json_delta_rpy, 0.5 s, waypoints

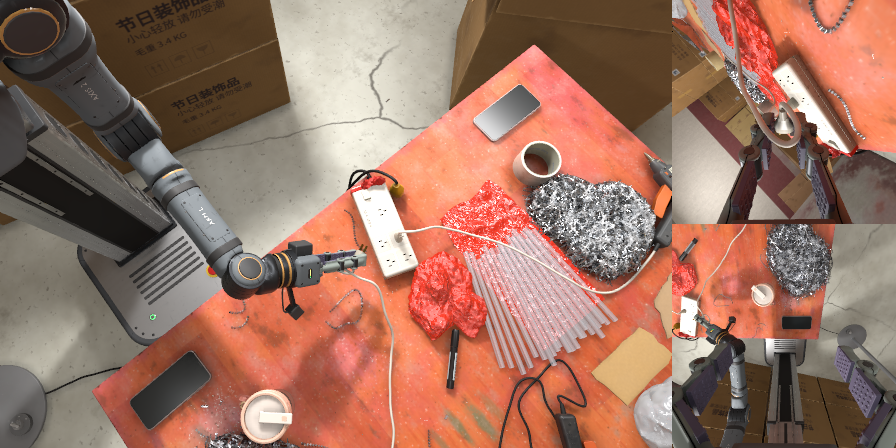R 606 25 568, 0 0 -100, 0 -100 0, 106. L 477 398 104, 35 79 -50, -68 -16 -72, 21. Camera 604 264 1012, -22 16 -96, 63 77 -1

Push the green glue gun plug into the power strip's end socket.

{"right": {"position": {"x": 0.1, "y": 0.2, "z": -0.2}}, "left": {"position": {"x": 17.0, "y": 23.3, "z": 17.5}, "rotation": {"roll": -25.4, "pitch": -30.3, "yaw": 33.1}, "grip": 0.11}}
